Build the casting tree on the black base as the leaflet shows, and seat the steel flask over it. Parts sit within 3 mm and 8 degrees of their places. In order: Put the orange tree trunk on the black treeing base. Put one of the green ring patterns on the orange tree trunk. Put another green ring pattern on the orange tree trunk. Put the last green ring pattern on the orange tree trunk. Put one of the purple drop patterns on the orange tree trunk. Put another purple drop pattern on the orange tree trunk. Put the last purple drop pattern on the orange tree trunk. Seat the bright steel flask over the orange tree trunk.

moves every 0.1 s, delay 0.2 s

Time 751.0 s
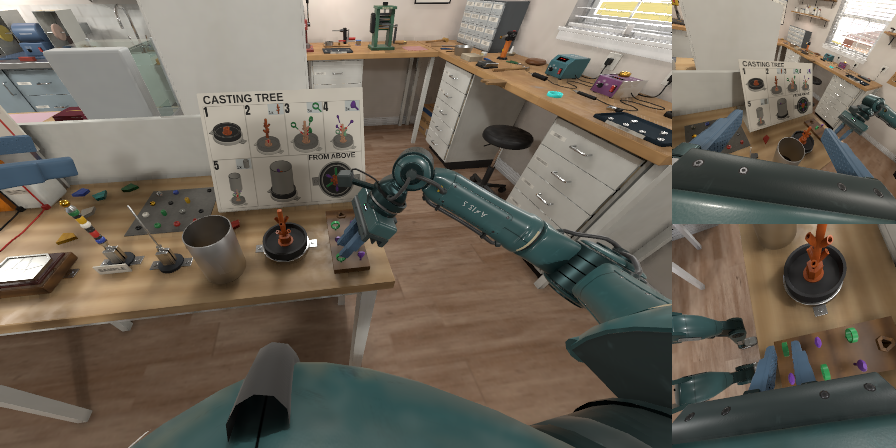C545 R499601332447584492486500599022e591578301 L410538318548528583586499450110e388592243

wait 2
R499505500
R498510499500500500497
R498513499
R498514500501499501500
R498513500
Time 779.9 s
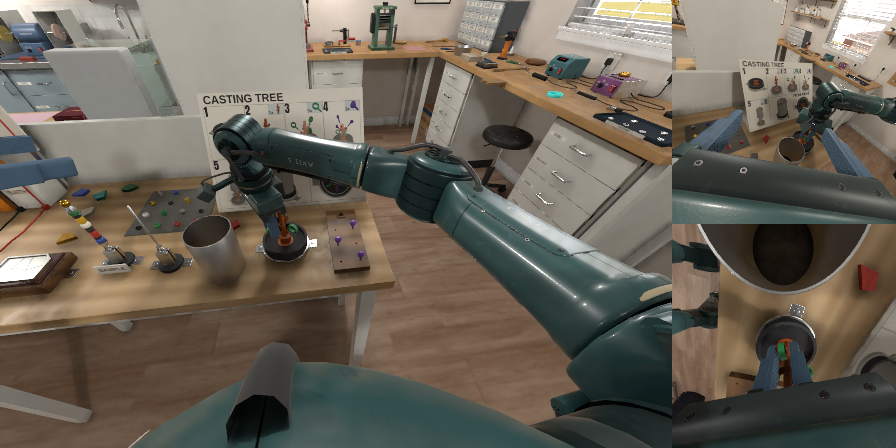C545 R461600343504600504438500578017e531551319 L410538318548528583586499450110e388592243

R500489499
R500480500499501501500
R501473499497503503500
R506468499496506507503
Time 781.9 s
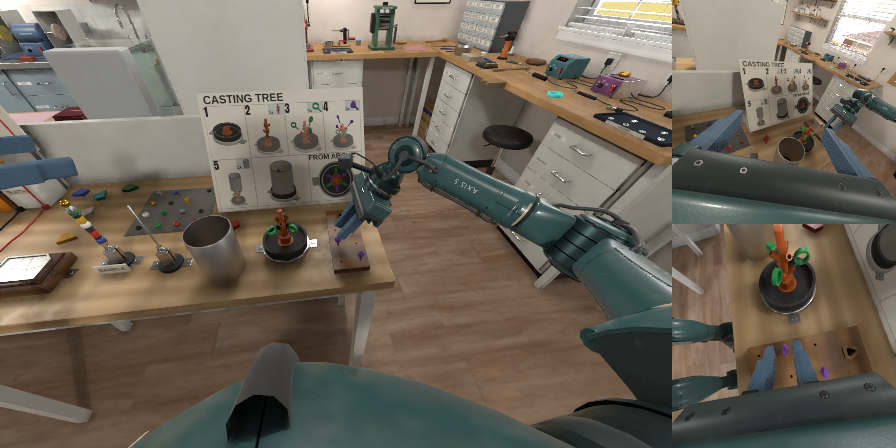C545 R497601344444582492485499599024e590570307 L410538318548528583586499450110e388592243

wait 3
R498505500
R497510500500500500497
R497513499
R498514499
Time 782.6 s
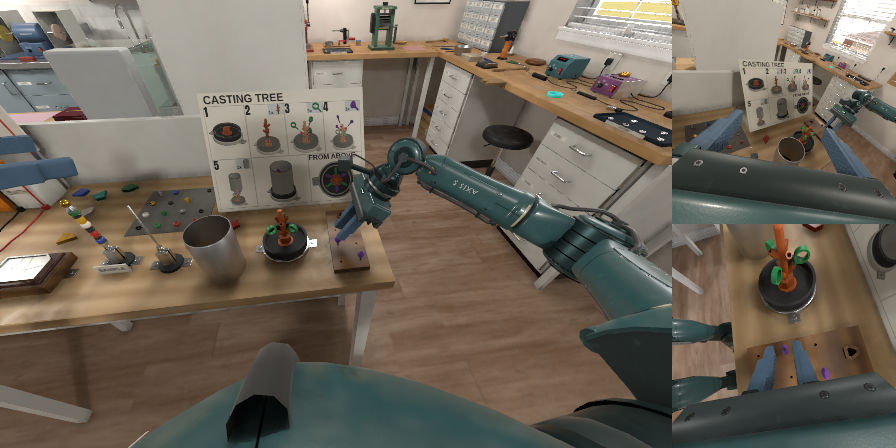C545 R497602345443582492485499599024e590570307 L410538318548528583586499450110e388592243

R498513499
R498510500
R498506500
hold
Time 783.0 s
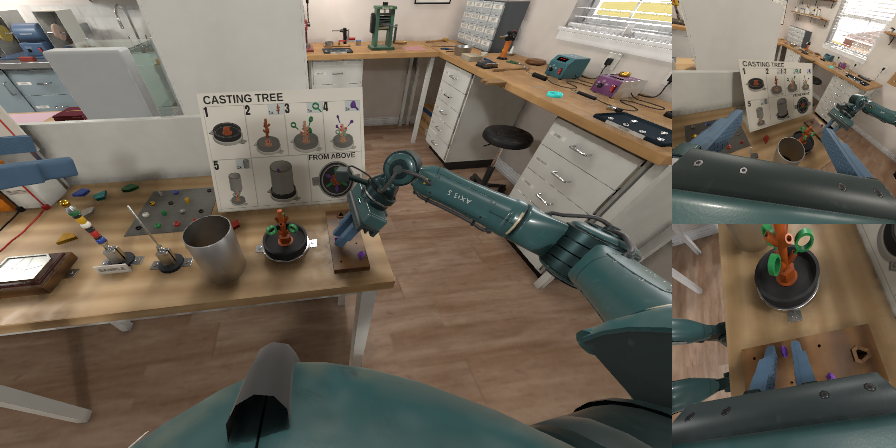C545 R496607344443582492485499599021e589573306 L410538318548528583586499450110e388592243

R500500500
R500500500500500500479
hold
hold
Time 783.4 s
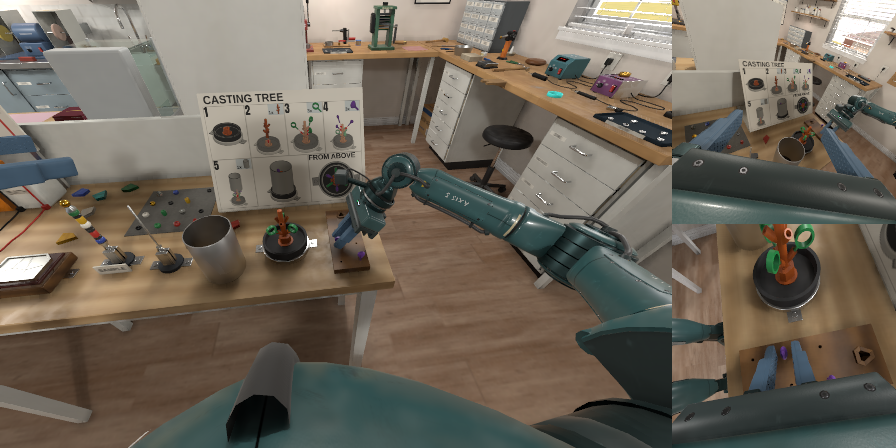C545 R496609344443582492485499599017e588573306 L410538318548528583586499450110e388592243

hold
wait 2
R500493500
R500486500
R499483499501496499500
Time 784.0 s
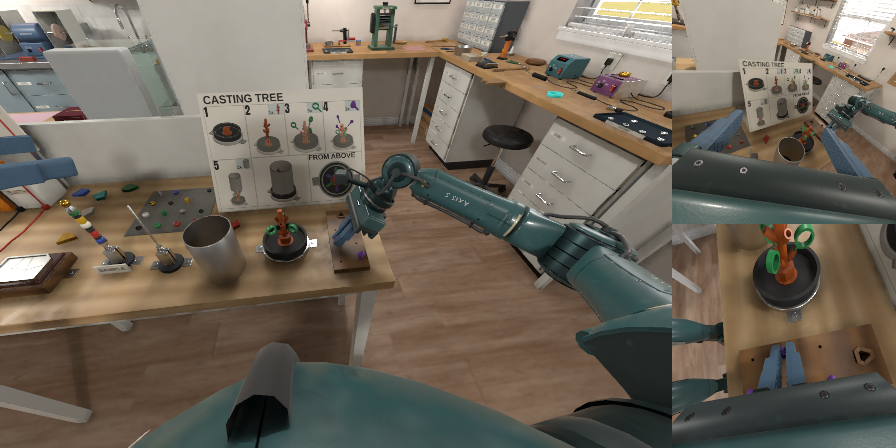C545 R496609344443582492485499599008e588573306 L410538318548528583586499450110e388592243

R498483498501492497500
R494483496501487494500
R492482494502482492500
R489482492503477490500
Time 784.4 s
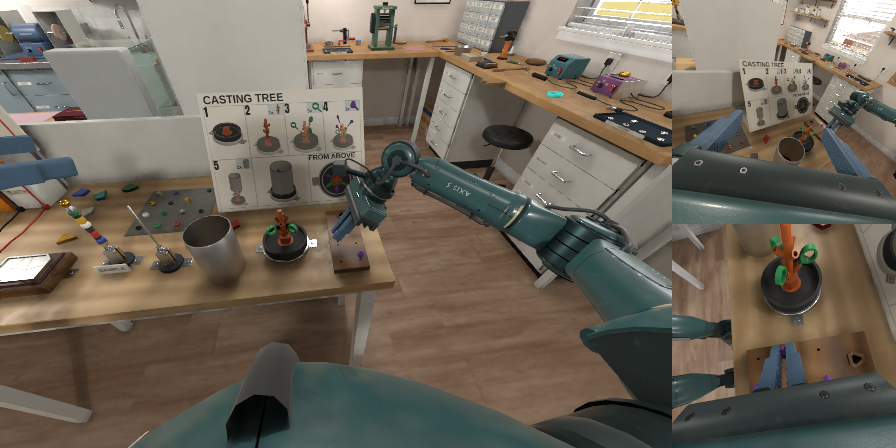C545 R495602344445583490479499598008e587571308 L410538318548528583586499450110e388592243

R487482491505474489500
R485482491507472488500
R485483492508469489500
R484484493509468489500
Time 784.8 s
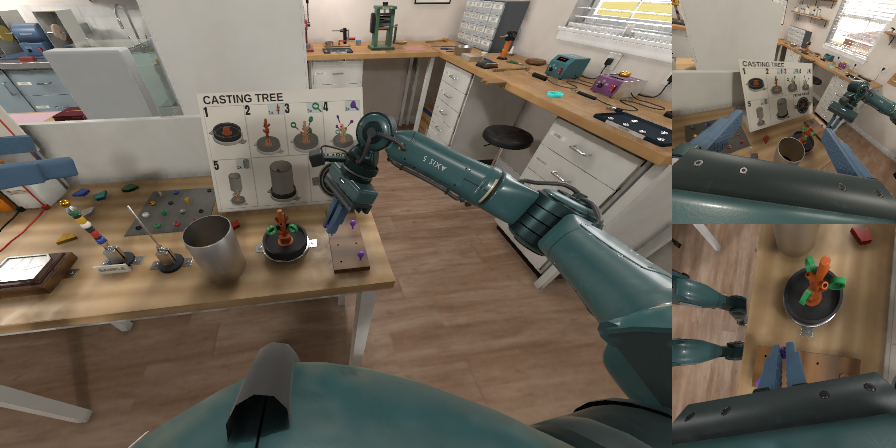C545 R491595341463590479449499586008e576564316 L410538318548528583586499450110e388592243

R482486493511468490500e467473510
R480488494513469493500e472469508
R479489495513470494500e476467505
R477491495513471496500e475473503
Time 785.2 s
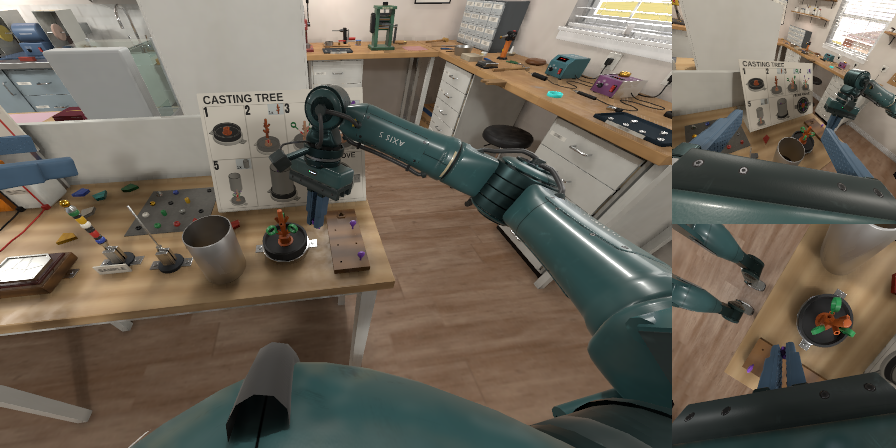C545 R484588337488598482416499554008e560554322 L410538318548529583587499450110e388592243

R476494496512473497500
R478499497510476498500
R479501499509480500500
R483505501507485501500
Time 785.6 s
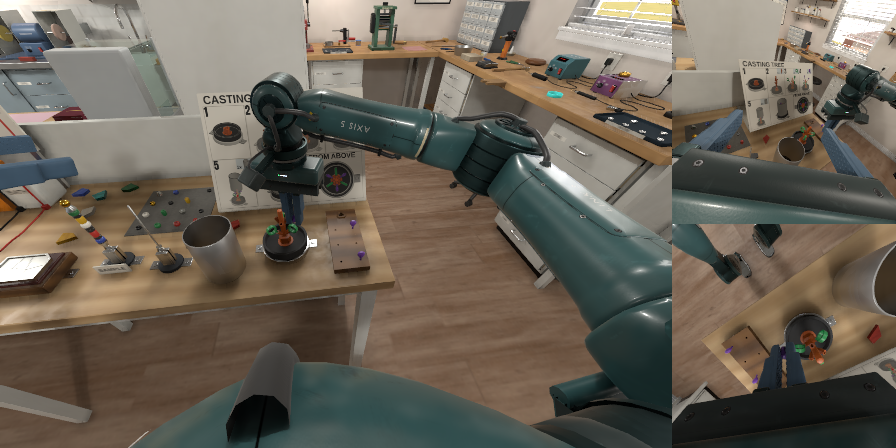C545 R475585335499600499401499513008e549542323 L410538318548528583586499450110e388592244

R488508504505489500500
R494509506503494500500
R498508506501497500500
R500505504
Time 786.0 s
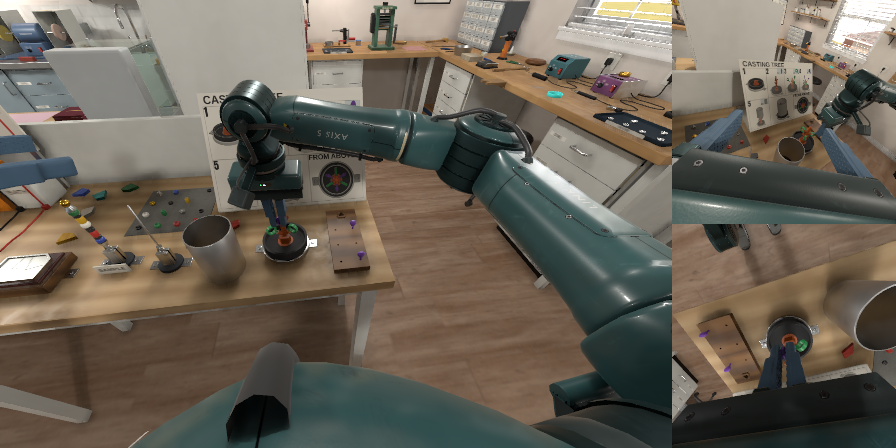C545 R467586335498600509401499489008e543542323 L410538318548528583586499450110e388592244

hold
hold
R500500500
hold
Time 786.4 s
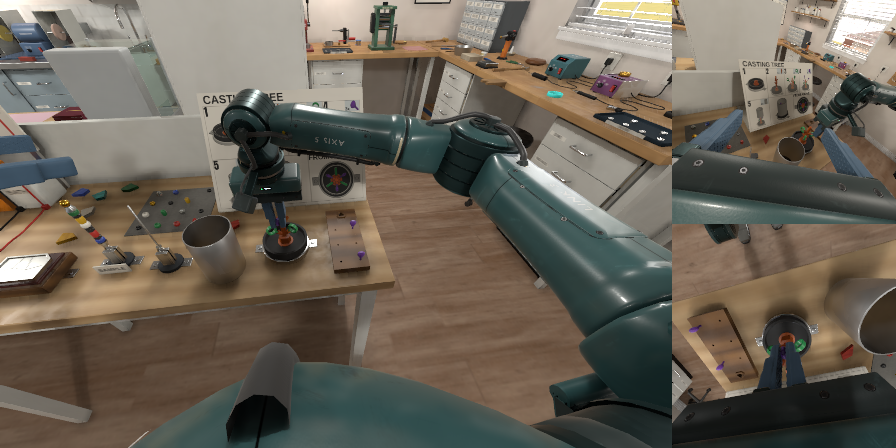C545 R467589337498599510401499486008e543542323 L410538318548528583586499450110e388592243

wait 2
R500501500
R500502501
R500502502
R500502502
R500502502
R500503502
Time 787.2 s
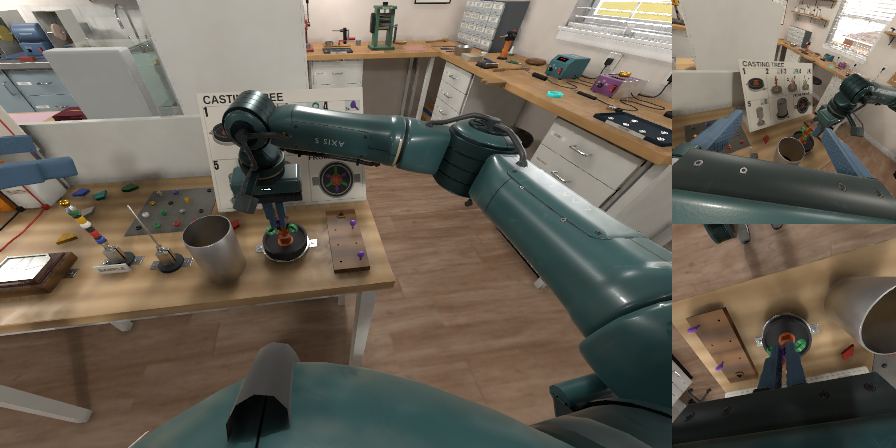C545 R467589337498599510401499486008e543543323 L410538318548528583586499450110e388592243

R499503502
R499503502
R500503502
R500503503
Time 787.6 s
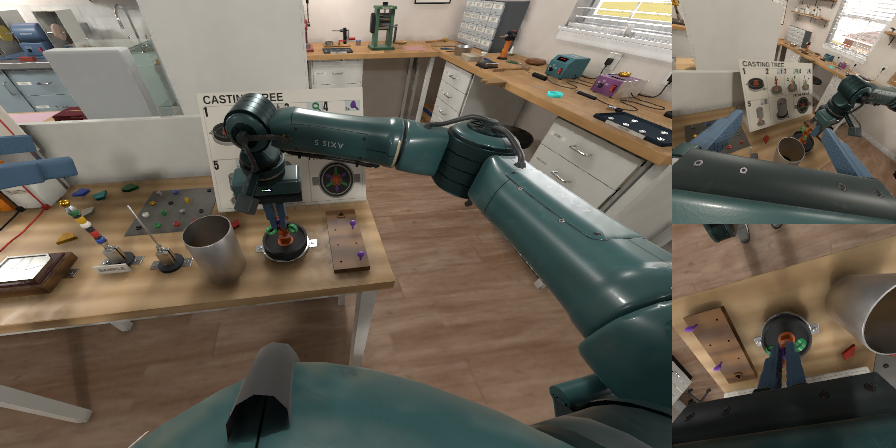C545 R467591338498599510401499486008e543543322 L410538318548528583586499450110e388592243

R500503503
R500503502
R500502502
hold
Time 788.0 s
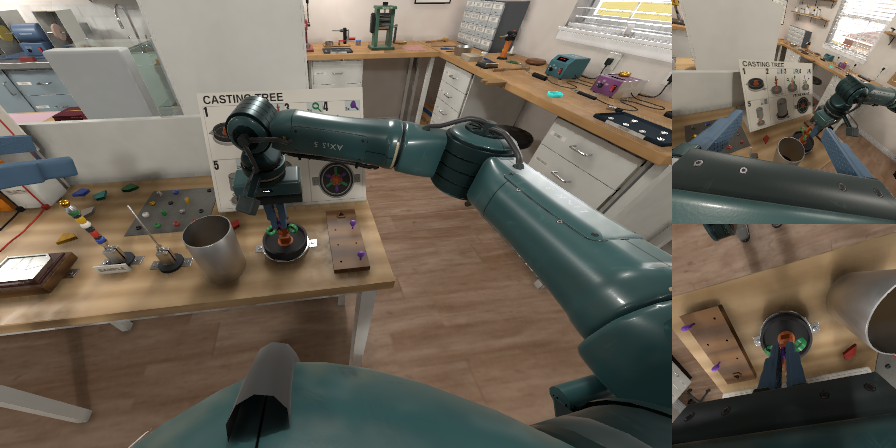C545 R467592339498599510401499486008e542544322 L410538318548528583586499450110e388592243

hold
hold
R500501500501500500511
hold
hold
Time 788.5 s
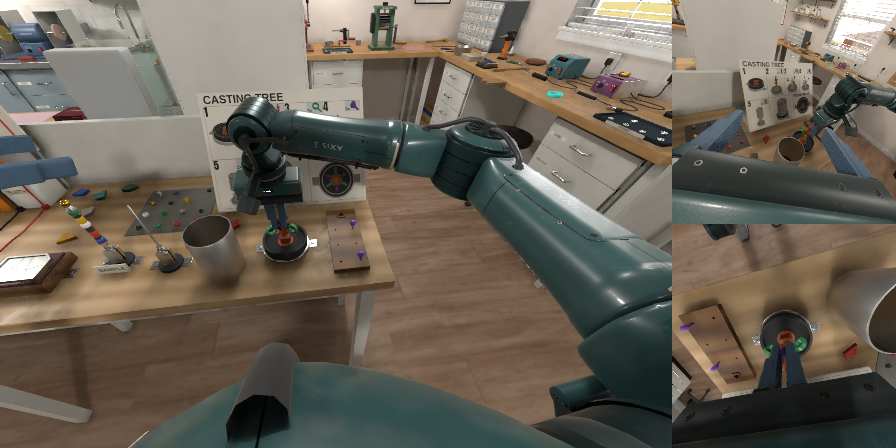C545 R467592340498599510401499486008e542544322 L410538318548528583586499450110e388592244

hold
R500496500
R500489499
R502483500498502500500
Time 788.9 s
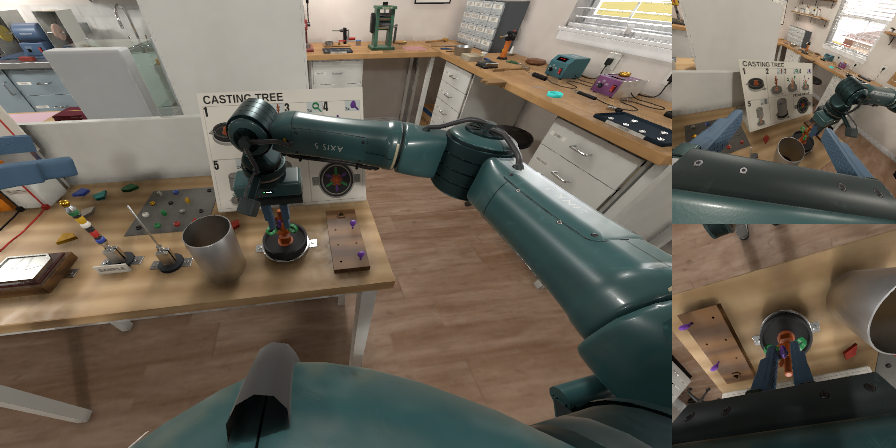C545 R467592340498599511401499486019e542544322 L410538318548528583586499450110e388592243

R507482501497506500500
R515484504494512500500
R521488506492517500500
R527493509489522501503
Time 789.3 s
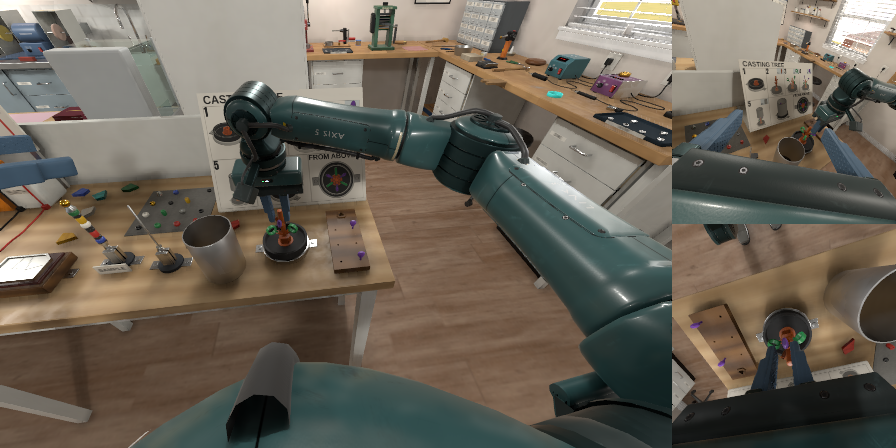C545 R468586340498600509400499490019e543541323 L410538318548528583586499450110e388592244

R531497510487527502500
R532501511486530504500
R531503512486532506500
R530506512486533508500
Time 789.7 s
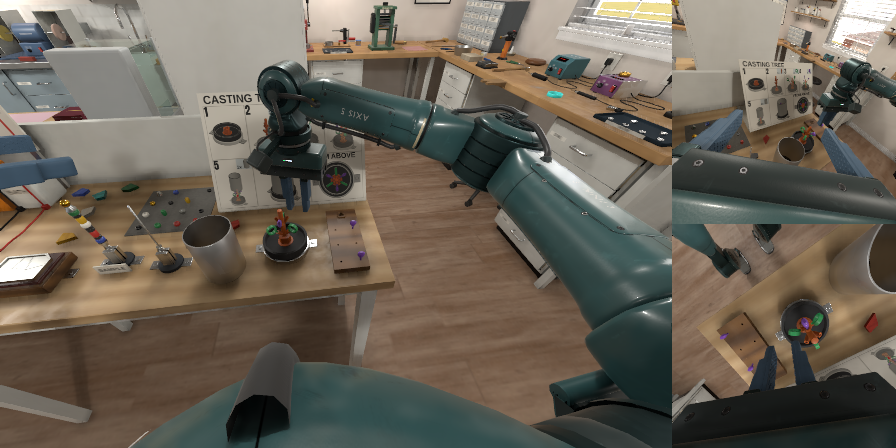C545 R479583343497600494402499522022e551541323 L410538318548528583586499450110e388592243

R529508512487533509500
R527510512488532511500
R526513514490533512503
R526516515492532513500
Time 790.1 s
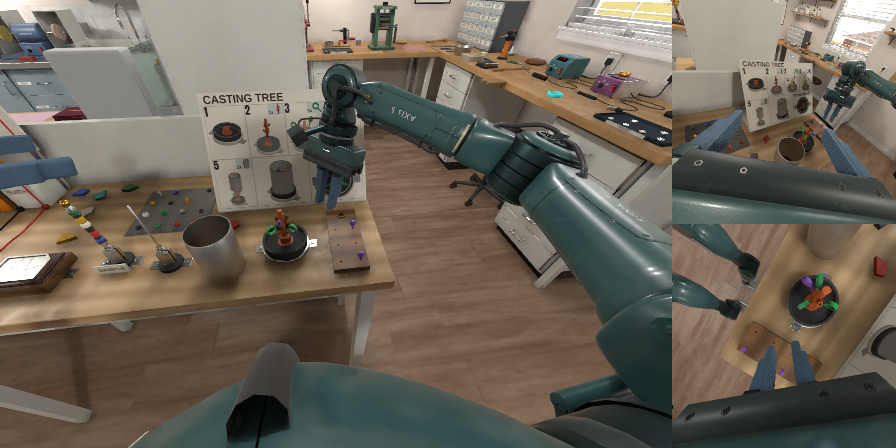C545 R491585349479595478424499565022e566547322 L410538318548528583586499450110e388592243

R524517514494528512500
R521518513496524511500
R516520511497520509500
R510520508498514507500
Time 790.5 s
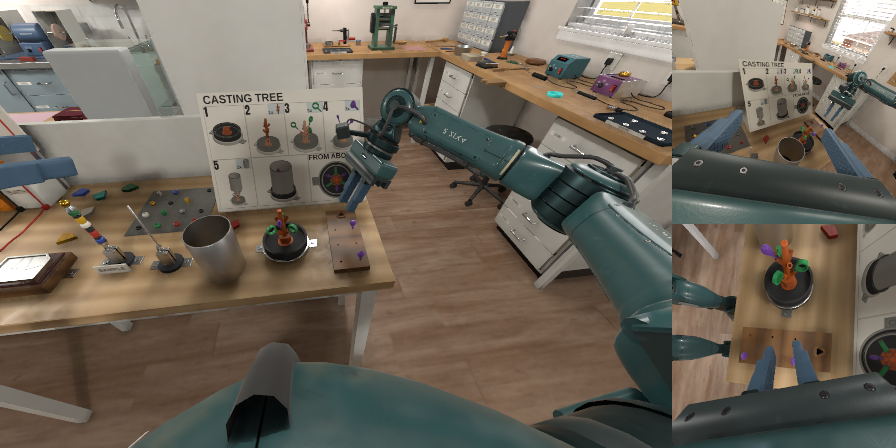C545 R502591355453586482462499592025e583556315 L410538318549528583586499450110e388592243

R504519504499508504500
R500514501500504502500
R499507500
hold
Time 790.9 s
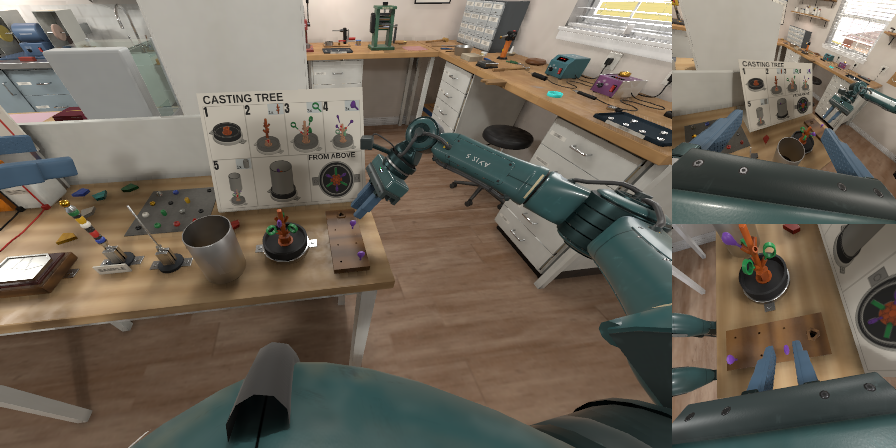C545 R507599359441580490483499599025e591561310 L410538318548528583586499450110e388592243

hold
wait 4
R498505500
R497511500500500500496
R497514499
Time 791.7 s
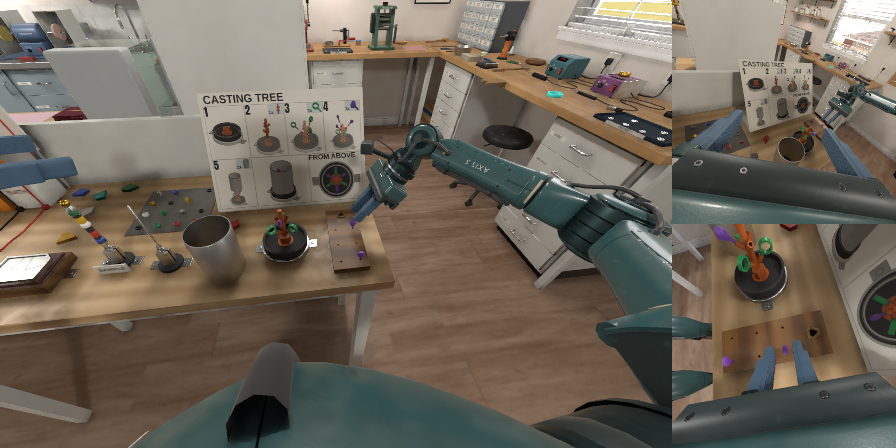C545 R507601359440580491484499599025e592562309 L410538318548528583586499450110e388592243

R497514499500500499496
R498512499
R498510500
R499507500
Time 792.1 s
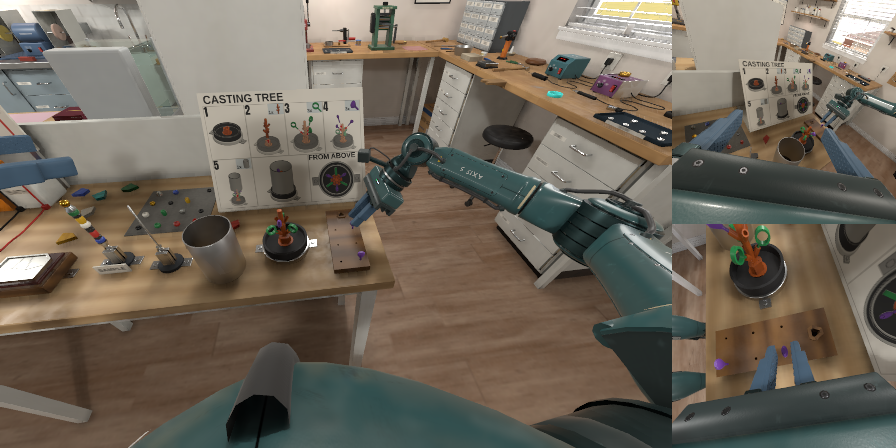C545 R505606358441580491484499599020e591564309 L410538318548528583586499450110e388592243

hold
hold
R500499500500500500480
hold
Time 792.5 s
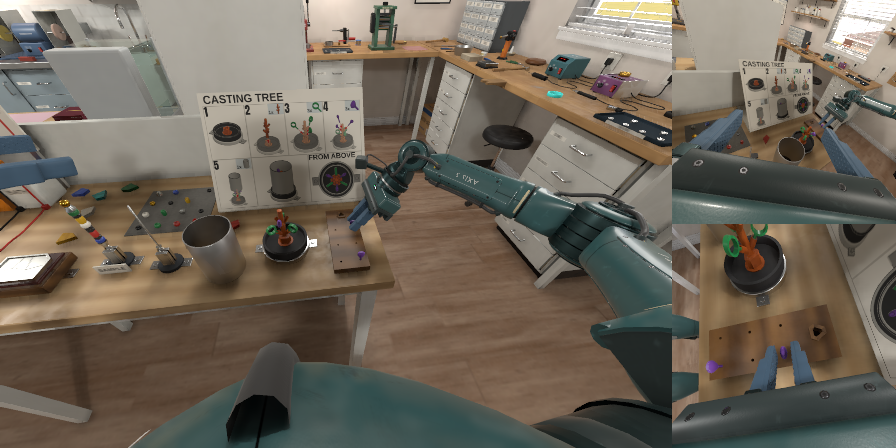C545 R505609358441580491484499599020e590565309 L410538318548528583586499450110e388592243

hold
hold
hold
hold
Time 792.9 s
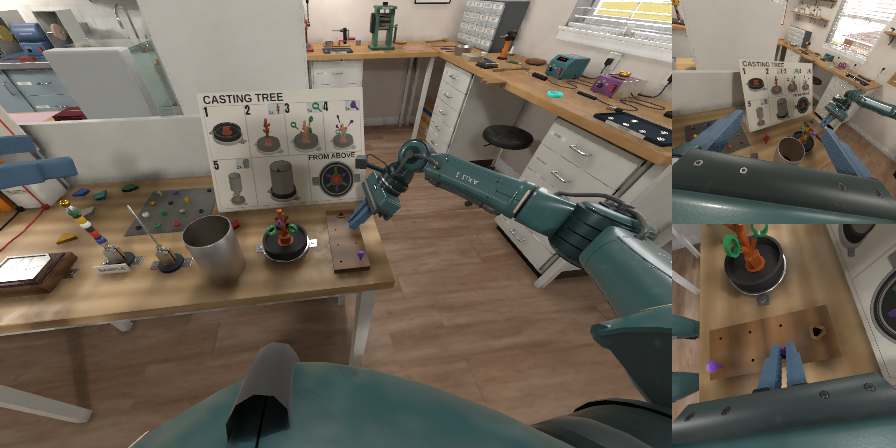C545 R505609358441580491484499599008e590565309 L410538318548528583586499450110e388592243

R500493500
R499485500
R493478500501502497500
R485475500501505494500
R473472500501508489500
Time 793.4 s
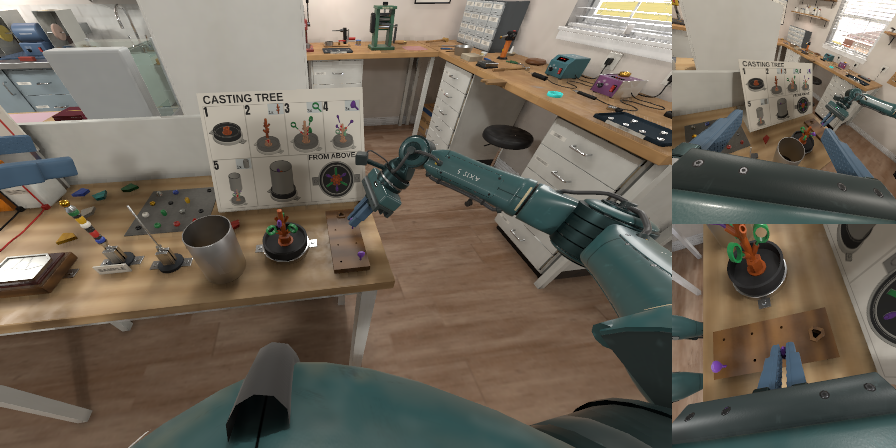C545 R504605358441580491484499599008e590564309 L410538318548528583586499450110e388592243

R463471499501511486500
R458473498500513483500
R456476497499515481500
R455479497498516480500
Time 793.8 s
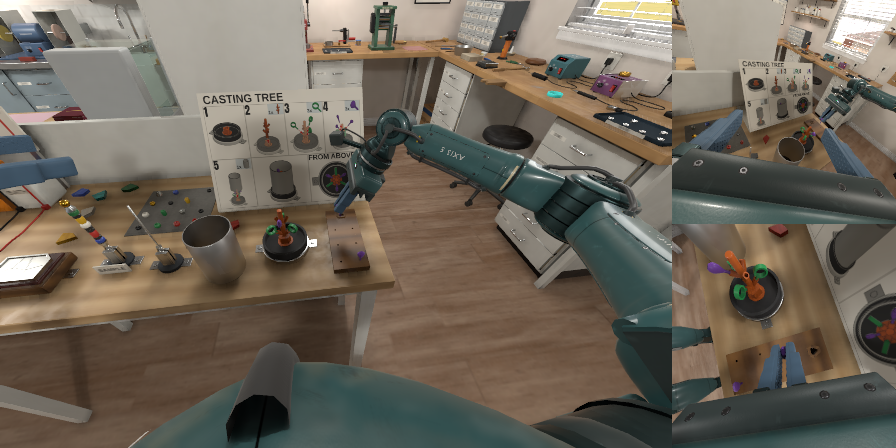C545 R496596358450587497493499600008e581557316 L410538318548528583586499450110e388592243

R454482496497516481500
R452486494496515482500
R452490492496513483500
R458497491496511486500
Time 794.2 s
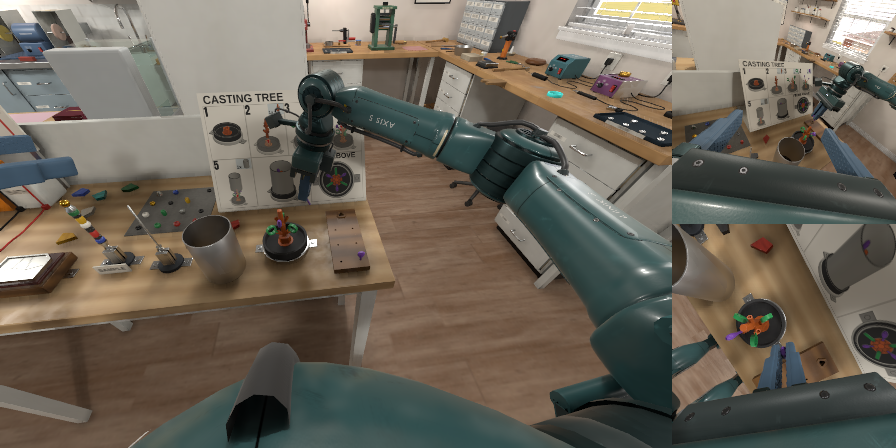C545 R475585356480598503518501598008e554545323 L410538318548528583587499450110e388592243

R467504491497508490500
R481510491498505493500
R493513493499503496500
R502513495499502498500
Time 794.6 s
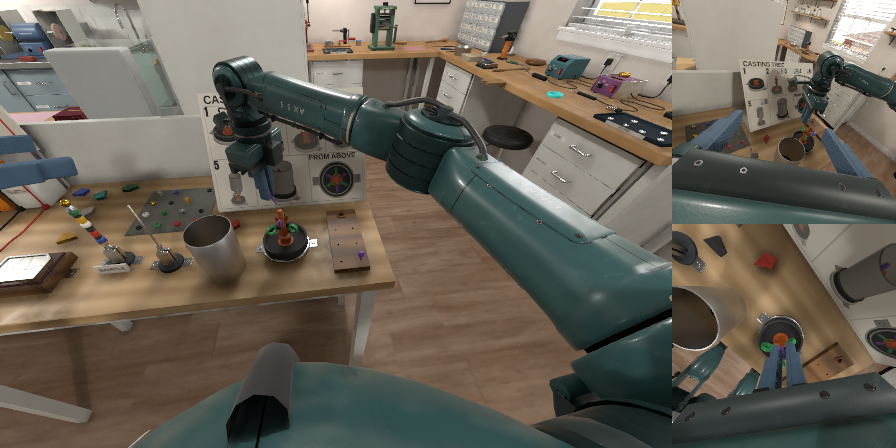C545 R458584352501600499534501594008e523538317 L410538318548528583587499450110e388592244

R505510497
R504505498
hold
hold
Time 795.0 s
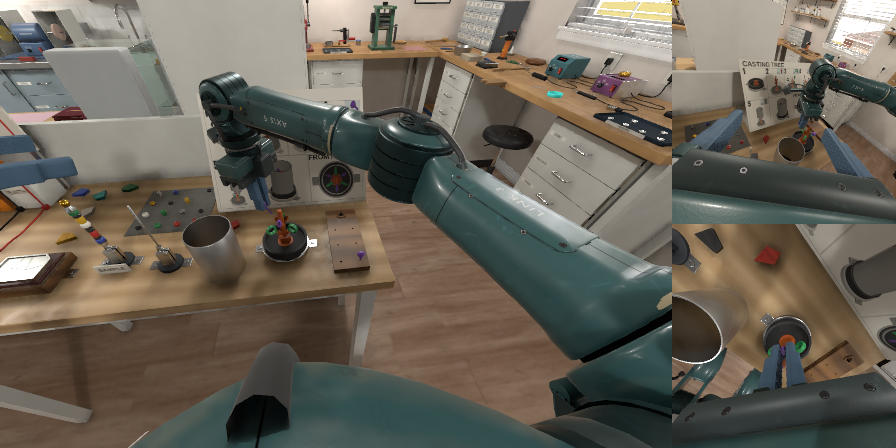C545 R457589350506600497537500593008e520540316 L410538318548528583586499450110e388592243

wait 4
R500501500
R501502499501501500500
R502503499501502499500
R503502500
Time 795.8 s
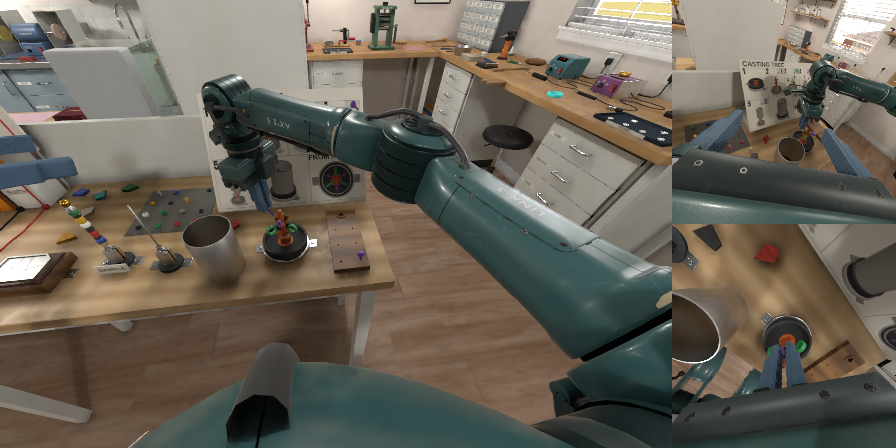C545 R457589350506600497537501593008e520540316 L410538318548528583586499450110e388592243

R502502500
R502502499
R502503499
R502503499
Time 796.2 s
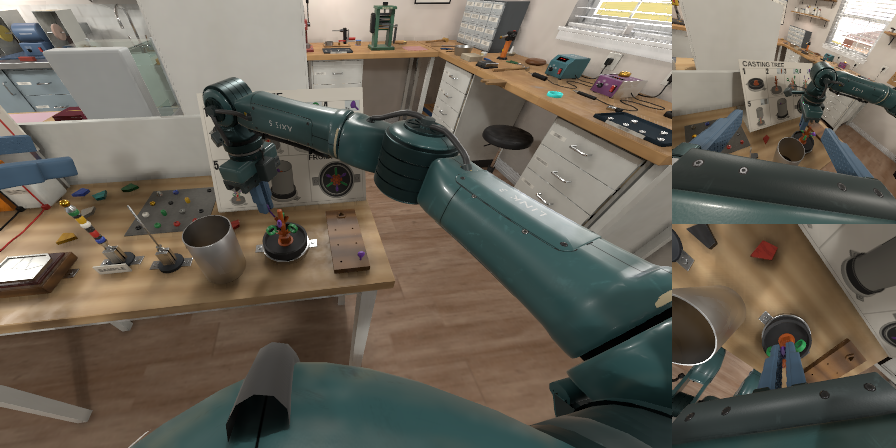C545 R458590349506600498539500592008e522541317 L410538318548528583586499450110e388592243

R502503499
R503504499
R503504499
R502503499
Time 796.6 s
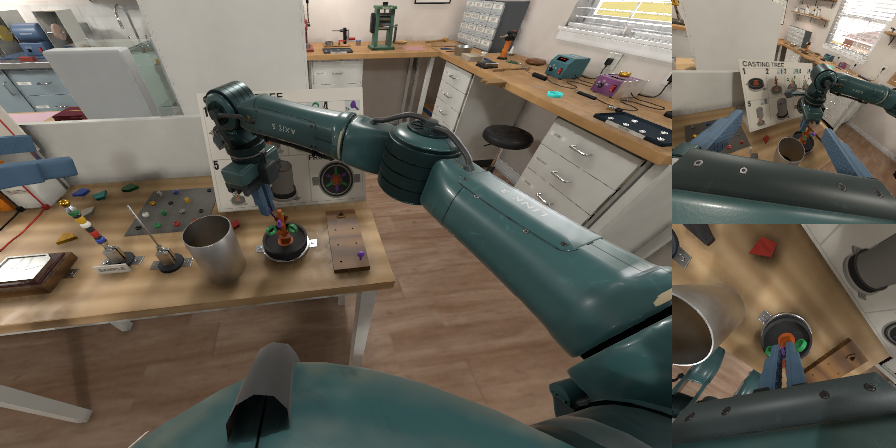C545 R458591349506600498539500592008e523541317 L410538318548528583586499450110e388592243

hold
hold
hold
R501501500500500500511
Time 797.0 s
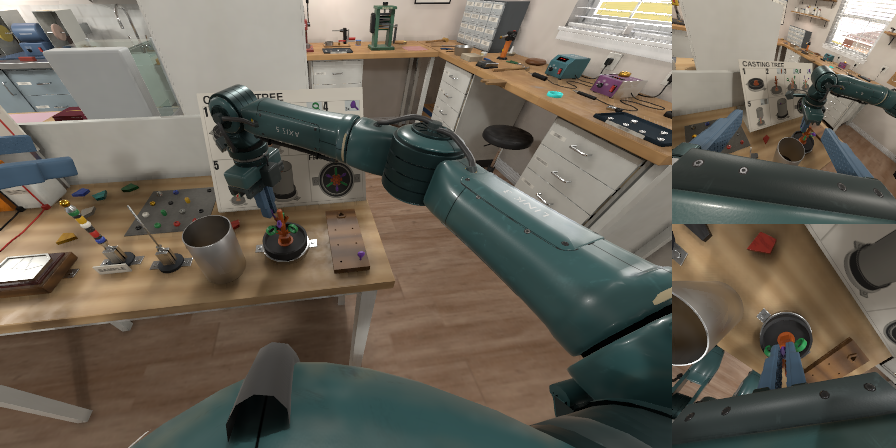C545 R459592349506600498539499592008e524542318 L410538318548528583586499450110e388592244

hold
hold
hold
R499496500
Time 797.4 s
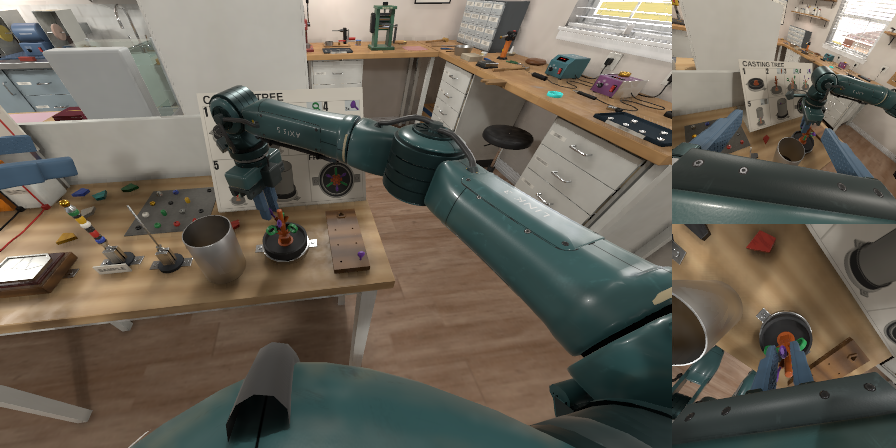C545 R460592349506600498539499592019e525542318 L410538318548528583586499450110e388592243

R499490500
R501484499501499501500
R506482498501498502500
R516484497502496505500
R527487494502493508500
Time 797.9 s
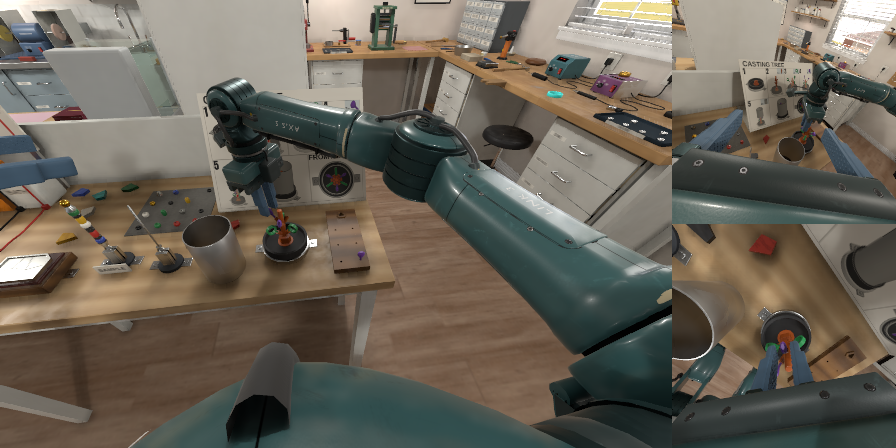C545 R460589348506600499538499592019e525540318 L410538318548528583586499450110e388592243

R537492491503490510503
R543497489504488513500
R545502487503487515500
R545506486502485516500
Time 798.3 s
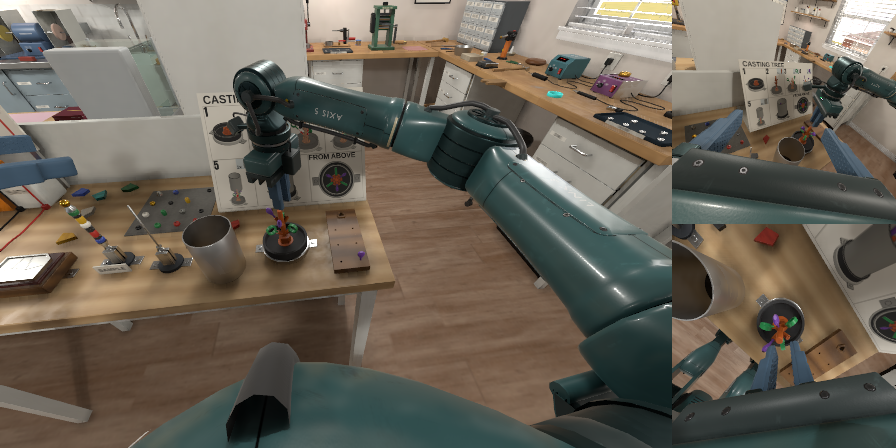C545 R470583346495600502529499596022e544540323 L410538318549528583586499450110e388592243

R544510486502485517500
R544514486501485517500
R542518486500486516503
R540521487499487515500
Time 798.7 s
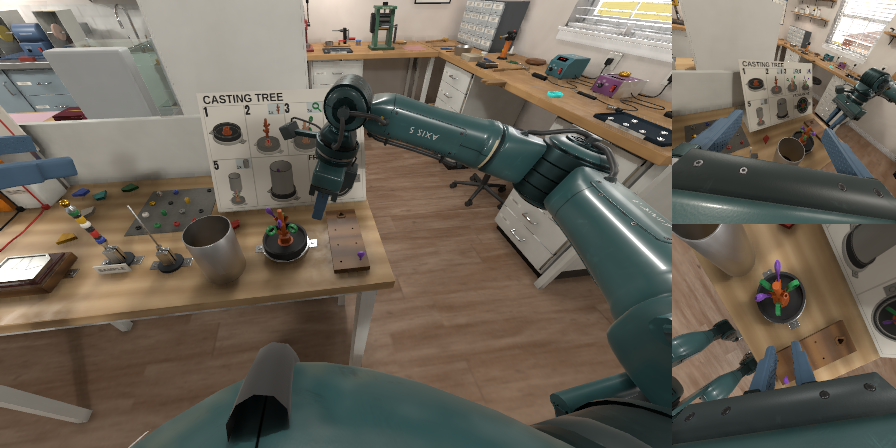C545 R489585341471596504509499600022e577548319 L410538318549528583586499450110e388592243

R535522488499489512500
R526522491499491509500
R516521493499494506500
R506519497499497503500
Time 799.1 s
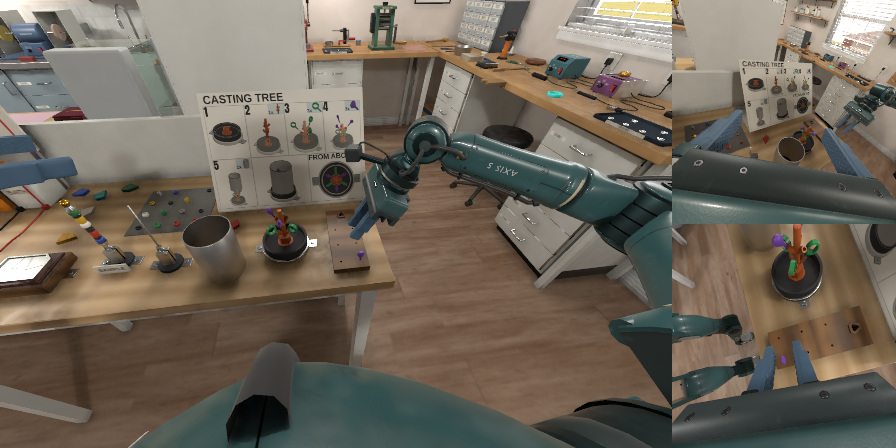C545 R506593335451587496490499600025e600556305 L410538318549528583586499450110e388592243

R501514499
R499507500
hold
hold
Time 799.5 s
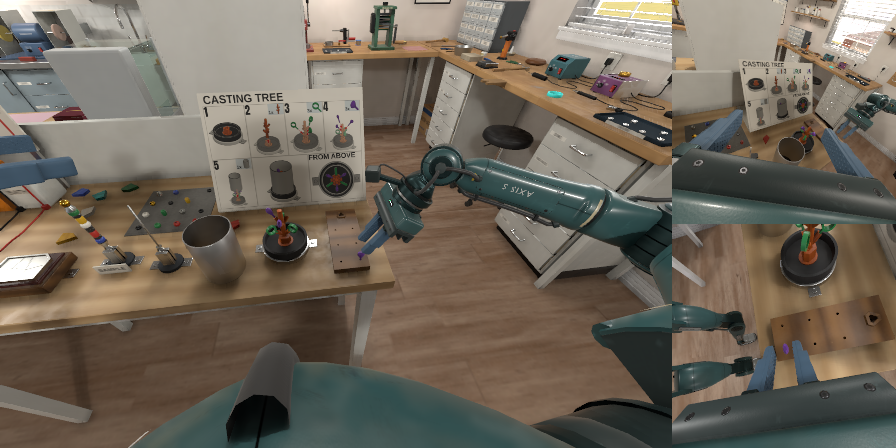C545 R510601334446584492485499599025e605559300 L410538318548528583586499450110e388592243

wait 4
R499505500500500500497
R498510500
R497513499
R497514499
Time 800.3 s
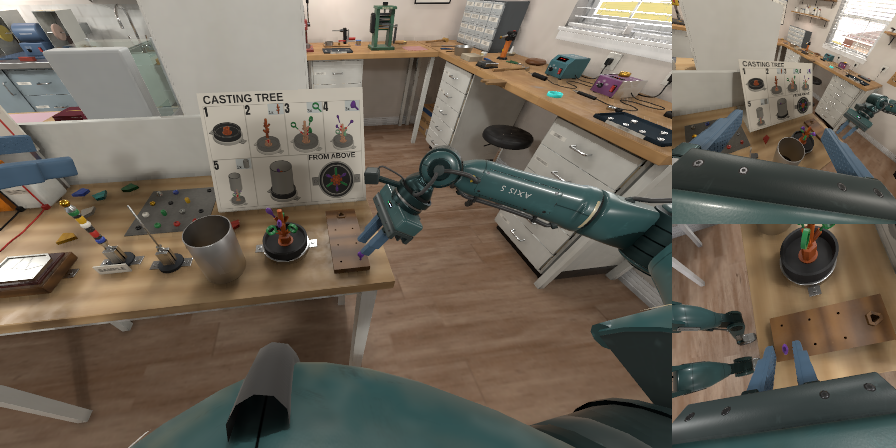C545 R510601334446584492485499599025e605559300 L410538318548528583586499450110e388592243

R498513500
R499511500
R499505500
hold
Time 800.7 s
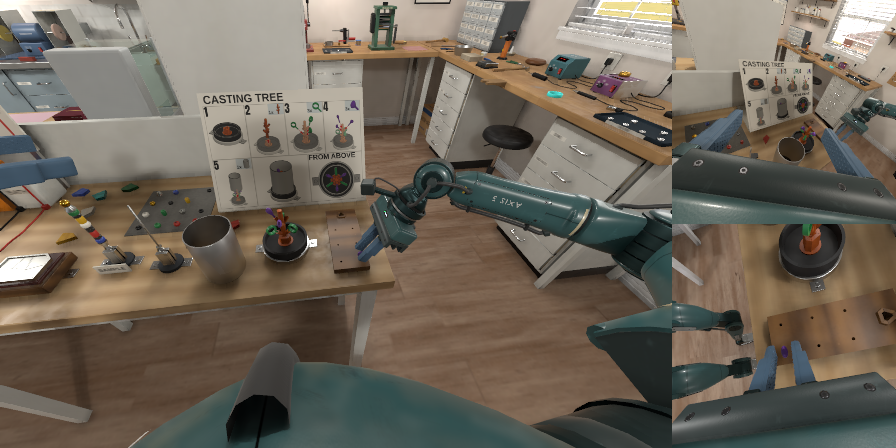C545 R509607333446584492485500599022e604562300 L410538318548528583586499450110e388592243

R500500500
R500500500501500500479
hold
hold
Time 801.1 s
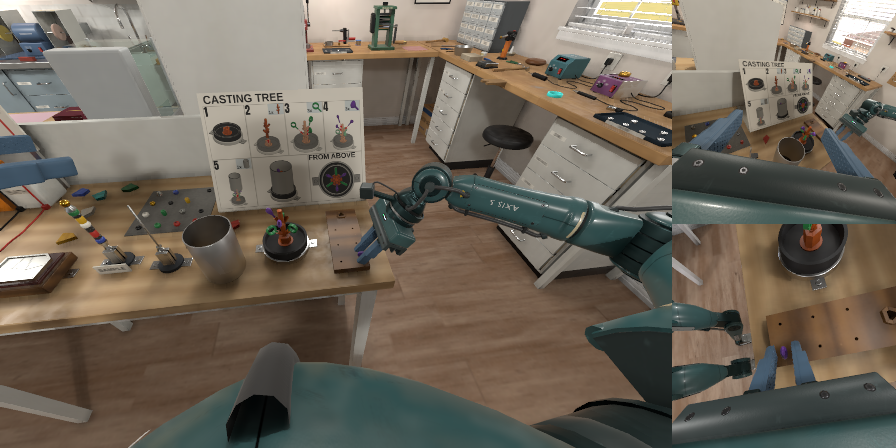C545 R508609333446584492485499599021e604562300 L410538318548528583586499450110e388592243

hold
hold
hold
R500493500
R500486501500501500500
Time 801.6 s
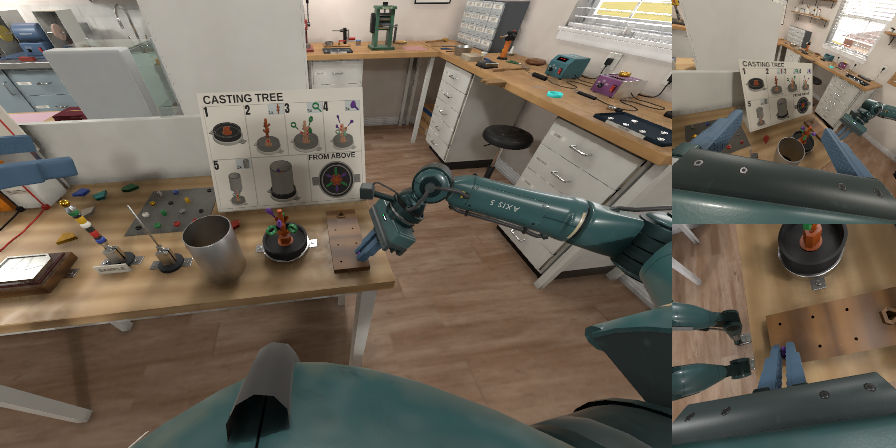C545 R508609333446584493485499599008e604562300 L410538318548528583586499450110e388592243

R498484502500505499500
R497486504500510497500
R494487507500516495500
R491487510500522494500
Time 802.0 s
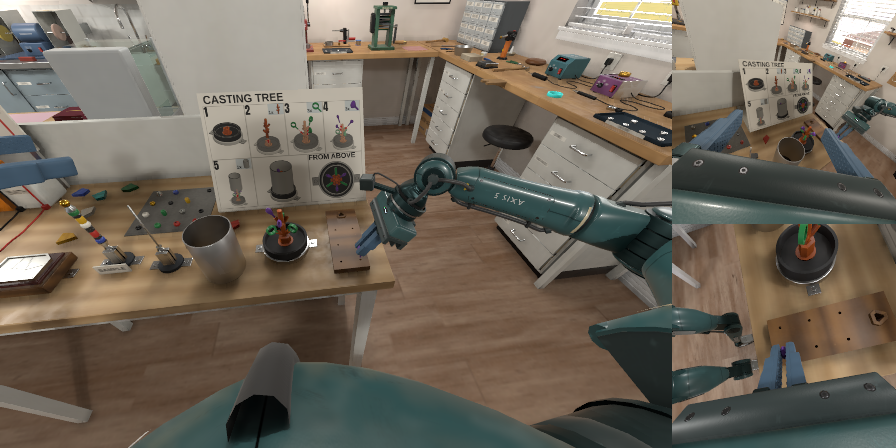C545 R508604334447585495490499599008e604561300 L410538318548528583586499450110e388592243

R489488511499527493500
R488488513498531492500
R488488513497535491500
R488489513496536492500e467490523
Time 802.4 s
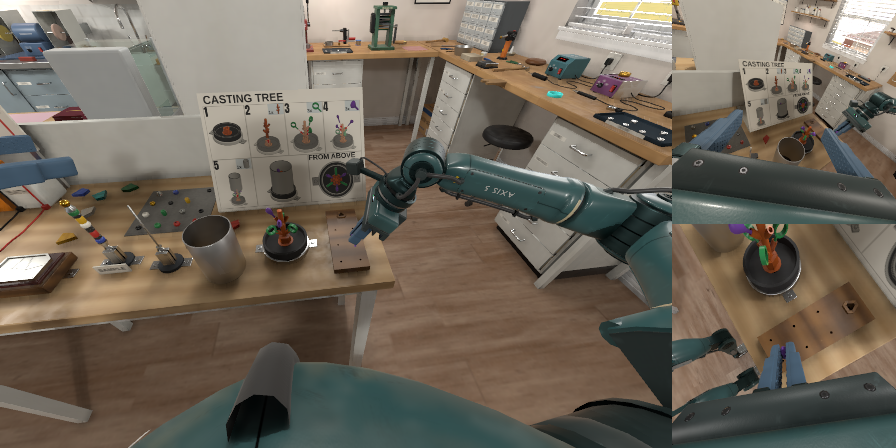C545 R504598338456589511523500597008e600558305 L410538318548528583586499450110e388592243

R488490511495536492500
R488490511494537493500
R488492509493537494500
R488492508492537495500
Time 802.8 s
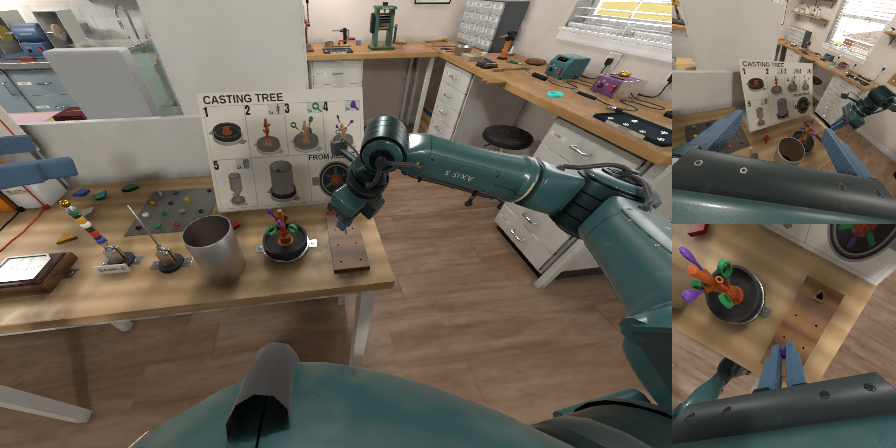C545 R499594343477595522569500573008e586555314 L410538318548528583587499450110e388592243

R487492507491536496500
R487492507491536497500
R486493507491536499500e468488508
R484493507491536500500e472485506
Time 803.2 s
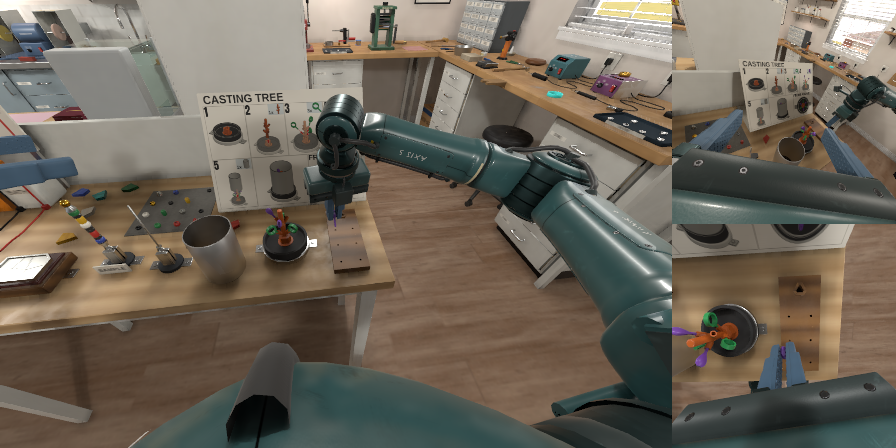C545 R494591347495598517596500527008e571553320 L410538318548528583587499450110e388592243

R483493507491536502500e474490504
R482494507491536503500e476489503
R481495508492535504500e479489502
R480495508493533505500e482492501
